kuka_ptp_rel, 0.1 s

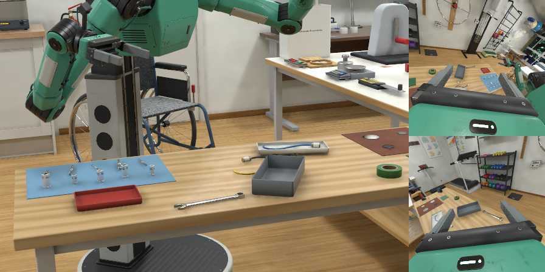R joints -37 12 81 139 -90 61 -28, 263 -565 318, 97 -10 -23, -10 -100 1, 110. L joints 65 32 -38 103 -67 61 -16, 573 20 508, -1 -98 -20, -97 -5 24, 110. Torso joints 690. Camera 1033 -1977 540, -37 89 -26, 93 37 -4

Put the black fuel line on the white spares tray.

R: PTP_REL {A1 -0.03, A2 0.37, A3 0.24, A4 0.10, A5 -0.02, A6 0.09, A7 0.54}
L: PTP_REL {A1 0.37, A2 -0.13, A3 0.00, A4 -0.23, A5 0.04, A6 0.12, A7 0.18}
SET_torso({t1 -1.4})
